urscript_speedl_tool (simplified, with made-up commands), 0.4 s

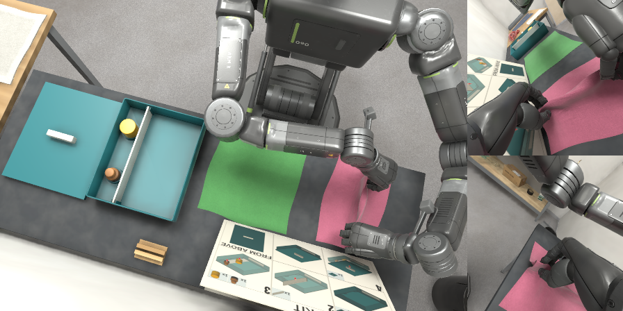R 383 936 197, 0 100 0, 95 0 -30, 0, tips 15 39 123, 22 52 126, 4 53 123, -13 47 122, -28 49 109. L 325 935 28, 0 100 0, 95 0 -30, 0, tips 16 -45 122, 20 -60 125, 4 -56 125, -13 -54 122, -28 -57 110. Base. Camera 982, 0 97 25, 100 0 0

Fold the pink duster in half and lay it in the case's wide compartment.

right: speedl(in_tool([-0.005, -0.004, -0.181, 0.00, 0.00, 0.00]), a=5)
right: rq_move(255)
right: set_thumb([0.000, 0.000, 0.000])
right: set_index([0.000, 0.000, 0.000])
right: set_middle([0.000, 0.000, 0.000])
right: set_ring([0.000, 0.000, 0.000])
right: set_little([0.000, 0.000, 0.000])
left: speedl(in_tool([0.005, -0.001, -0.178, 0.00, 0.00, 0.00]), a=5)
left: rq_move(255)
left: set_thumb([0.000, 0.000, 0.000])
left: set_index([0.000, 0.000, 0.000])
left: set_middle([0.000, 0.000, 0.000])
left: set_ring([0.000, 0.000, 0.000])
left: set_little([0.000, 0.000, 0.000])
set_base([0.000, 0.000, 0.000])
